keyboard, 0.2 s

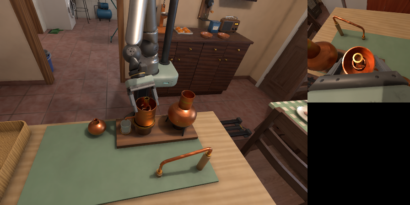R 15 437 465, 34 73 -59, -87 0 -50, 89. Camera 1429, 7 66 75, 99 -11 0

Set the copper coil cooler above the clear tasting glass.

> f5 x12
